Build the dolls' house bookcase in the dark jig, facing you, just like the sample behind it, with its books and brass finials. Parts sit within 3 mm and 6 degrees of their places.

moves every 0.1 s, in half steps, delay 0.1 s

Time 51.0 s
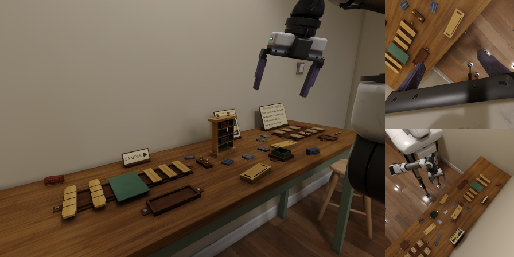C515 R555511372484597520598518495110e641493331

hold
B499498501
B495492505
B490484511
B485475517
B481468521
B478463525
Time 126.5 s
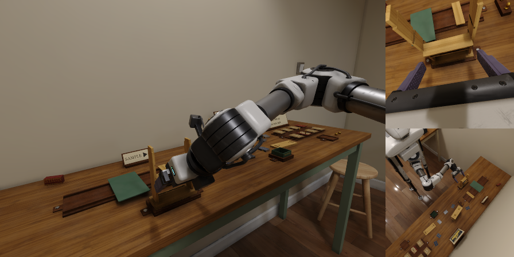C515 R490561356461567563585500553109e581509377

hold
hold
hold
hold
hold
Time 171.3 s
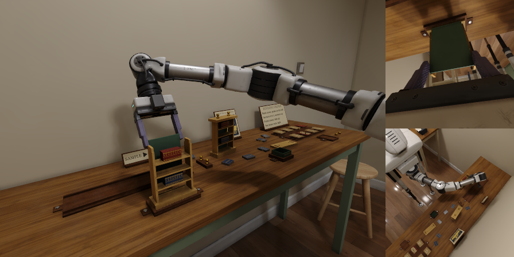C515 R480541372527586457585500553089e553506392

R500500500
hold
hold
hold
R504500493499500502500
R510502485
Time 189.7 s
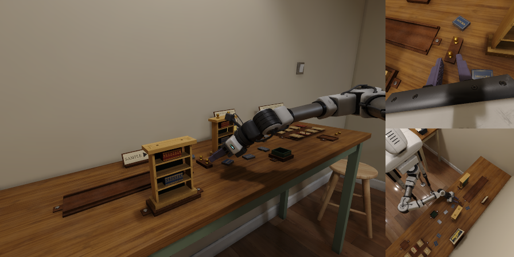C515 R515572414432564536547499588027e643525411

R478522512500500500500
R489516505e486504504
hold
R500502500
R500502500499500498472
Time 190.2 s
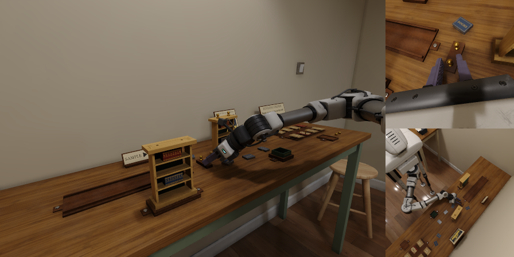C515 R510576417432564536547500588027e638528412

hold
hold
hold
hold
hold
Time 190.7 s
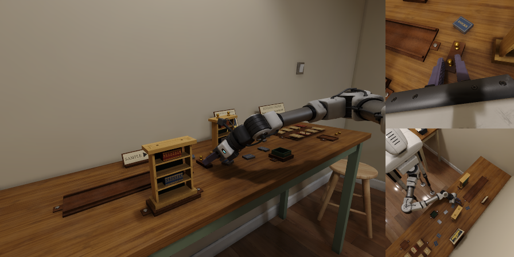C515 R510576416432564536546500589015e637527413

hold
R500502500500500500500
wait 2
R500478500
R500452500
R497420490e501440496
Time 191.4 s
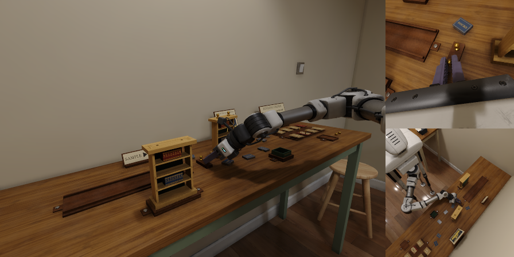C515 R510574417432564536547500588010e638527412

R493402481e492430494
R491390475e491422490
R491388475e491428488
R491390474e492428486
R488390470
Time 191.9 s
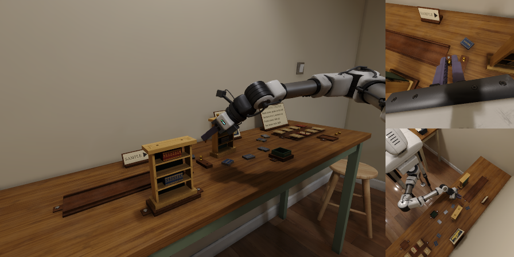C515 R508549412432564536547499588010e637510410

R485396459
R480404443e461472500
R473426424e442488510
R467452410e422504517
R462478400e411490510
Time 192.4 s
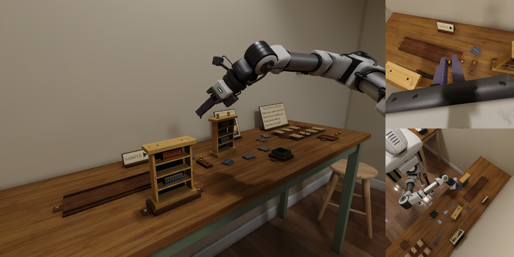C515 R504526397432564536546500589010e629499409

R461496395e399498509
R462512392e391498503
R464524398e395496496
R473536424
R485542452
